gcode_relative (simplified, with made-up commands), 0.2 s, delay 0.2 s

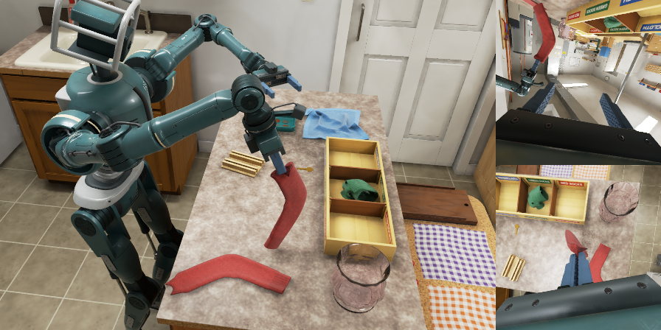R 622 -232 284, 33 15 -93, 48 -88 2, 4. L 536 190 247, 69 -72 -1, 72 69 1, 85. Base. Camera 775 -993 900, -23 75 -62, 95 30 1

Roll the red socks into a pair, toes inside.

T1 G91 G1 X9.9 Y-5.4 Z0.3 A-5.2 B-3.9 C12.9 S0.0
